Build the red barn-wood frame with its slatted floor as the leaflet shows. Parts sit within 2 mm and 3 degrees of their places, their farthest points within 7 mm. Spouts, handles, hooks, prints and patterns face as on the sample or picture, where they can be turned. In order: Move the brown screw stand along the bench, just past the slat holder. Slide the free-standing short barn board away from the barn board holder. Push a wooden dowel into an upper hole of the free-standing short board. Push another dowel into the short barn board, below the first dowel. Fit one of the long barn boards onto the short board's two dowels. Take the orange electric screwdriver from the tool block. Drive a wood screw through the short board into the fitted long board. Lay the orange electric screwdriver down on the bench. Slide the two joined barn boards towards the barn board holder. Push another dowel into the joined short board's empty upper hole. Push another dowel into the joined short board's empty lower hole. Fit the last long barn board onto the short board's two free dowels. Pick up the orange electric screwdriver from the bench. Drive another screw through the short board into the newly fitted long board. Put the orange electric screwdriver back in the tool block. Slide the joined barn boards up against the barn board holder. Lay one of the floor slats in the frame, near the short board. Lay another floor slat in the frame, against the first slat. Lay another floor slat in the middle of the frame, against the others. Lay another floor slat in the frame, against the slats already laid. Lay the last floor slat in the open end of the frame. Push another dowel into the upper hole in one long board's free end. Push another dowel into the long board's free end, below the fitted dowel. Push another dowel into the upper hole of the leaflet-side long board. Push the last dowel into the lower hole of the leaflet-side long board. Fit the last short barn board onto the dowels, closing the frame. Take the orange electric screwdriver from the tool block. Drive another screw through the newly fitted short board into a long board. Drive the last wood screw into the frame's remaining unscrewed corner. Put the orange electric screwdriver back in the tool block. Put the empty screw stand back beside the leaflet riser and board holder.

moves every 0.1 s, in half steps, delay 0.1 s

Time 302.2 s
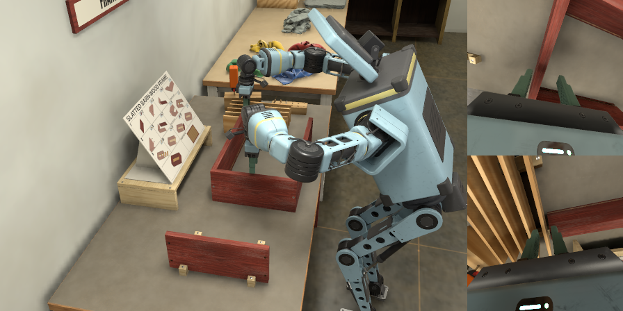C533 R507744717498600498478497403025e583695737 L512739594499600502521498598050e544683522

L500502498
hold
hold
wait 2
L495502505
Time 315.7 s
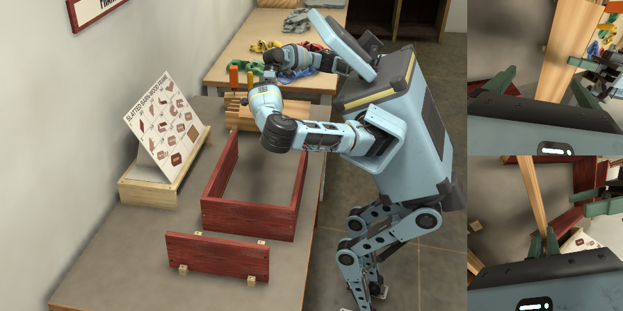C533 R528722686483571432483430431008e602706759 L532720666516574565516433573110e528677553

L505498530
hold
hold
hold
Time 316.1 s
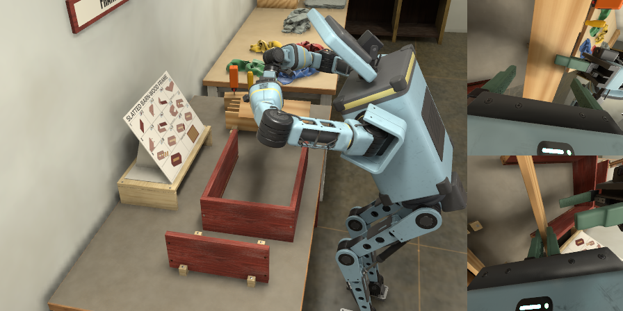C533 R528722686483571432483430431008e602706759 L534719674516571569516429569110e527677558

hold
hold
L502500498
R500500502 L503500495
hold
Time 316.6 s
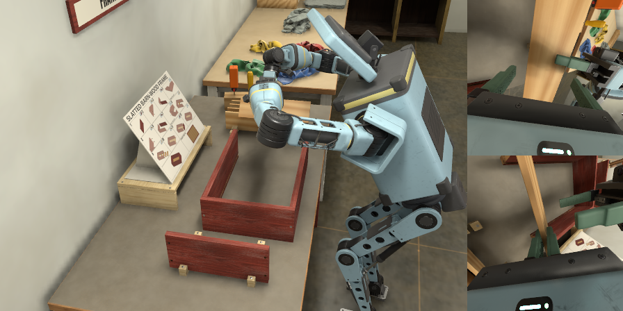C533 R528722686483571432483430431008e602706759 L534719674516571569516429569110e527677558

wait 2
L500502502
L501504504
L502510510
L505514515
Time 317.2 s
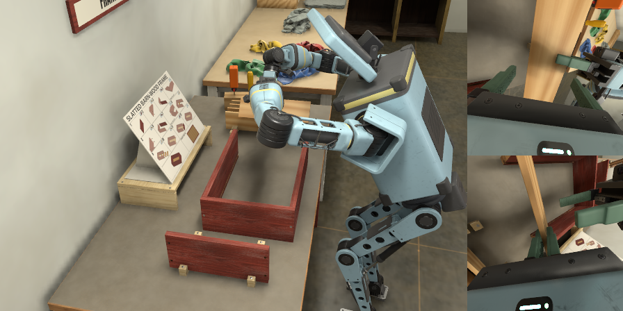C533 R528723687483571432483430431008e602707759 L535720674516571569516429569110e527677558

L506518521
L504518524
L502520526
L504522526502502498500
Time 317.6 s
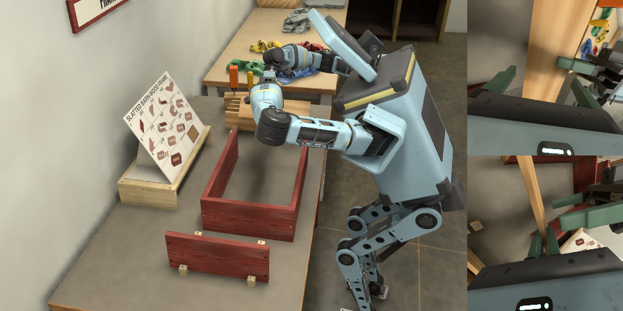C533 R528723687483571432483430431008e602706759 L536723678516571569516429569110e526678563

L504520522
L503514516500500500500
L502510510
L503506508
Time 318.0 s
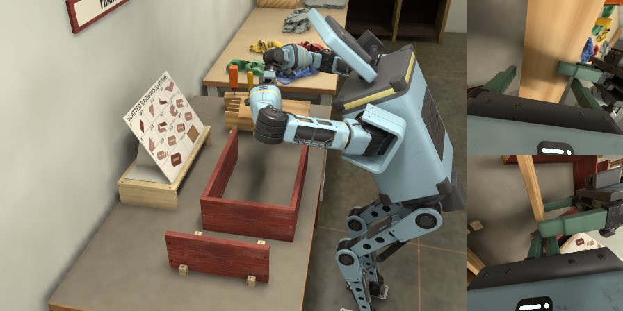C533 R528723687483571432483430431008e602706759 L536728683517570569516429569110e524680567

hold
hold
L500500498500500500467
hold
